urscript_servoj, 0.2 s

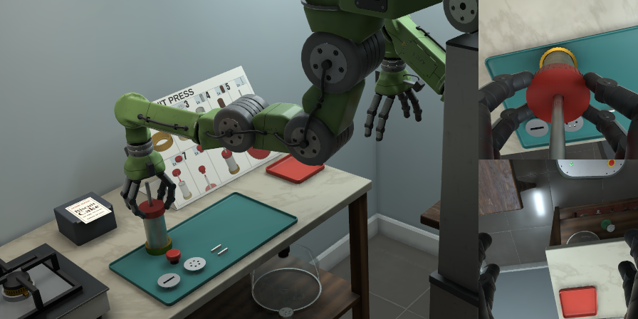R joints 4 -63 89 92 106 164 11, 323 -215 220, 0 0 -100, 0 100 0, 126, tips 18 -74 147, 18 74 147, -18 74 147, -18 -74 147. L joints 17 20 55 18 143 113 -151, 592 356 128, 1 0 -100, -12 -99 0, 47, tips 19 31 146, 18 -32 146, -18 -31 146, -18 32 146. Torso joints 845. Base. Camera -708 996 947, 73 -51 -45, -61 -78 -10
servoj([0.0746, -1.0994, 1.5590, 1.6005, 1.8438, 2.8634, 0.1981]) # right
rq_move(0) # right
set_thumb([0.018, -0.074, 0.147]) # right
set_index([0.018, 0.074, 0.147]) # right
set_middle([-0.018, 0.074, 0.147]) # right
set_ring([-0.018, -0.074, 0.147]) # right
servoj([0.3001, 0.3427, 0.9514, 0.3219, 2.4975, 1.9662, -2.6304]) # left
rq_move(161) # left
set_thumb([0.019, 0.031, 0.146]) # left
set_index([0.018, -0.032, 0.146]) # left
set_middle([-0.018, -0.031, 0.146]) # left
set_ring([-0.018, 0.032, 0.146]) # left
set_torso([0.845])
set_base([0.000, 0.000, 0.0000])

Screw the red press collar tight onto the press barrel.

servoj([0.0747, -1.1002, 1.5607, 1.5996, 1.8434, 2.8638, 0.1976]) # right
servoj([0.2991, 0.3392, 0.9605, 0.3187, 2.4918, 1.9764, -2.6372]) # left
rq_move(184) # left
set_thumb([0.019, 0.032, 0.146]) # left
set_middle([-0.018, -0.032, 0.146]) # left
